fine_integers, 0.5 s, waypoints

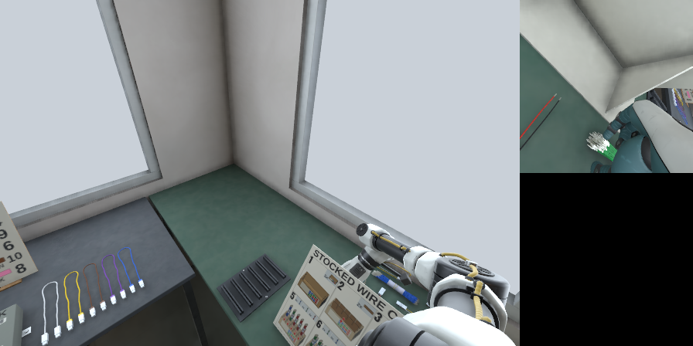R 216 -577 811, 27 -5 -96, 6 100 -3, 20, tips 15 23 124, 15 71 126, 6 43 74, -10 40 66, -22 39 60. Base. Head -40 32. Camera 58 -65 1573, 65 -55 -53, -64 -76 0
21595,-57745,81119,736,28646,-577,1963,1462,2251,12433,1455,7128,12563,589,4300,7423,-987,4026,6595,-2153,3876,5969,0,0,0,-7002,5513

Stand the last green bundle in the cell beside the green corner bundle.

21627,-56465,79719,733,28643,-600,1979,1488,2314,12437,1431,7106,12561,572,4310,7443,-990,4035,6606,-2129,3868,5964,15,-4,2,-6831,5523
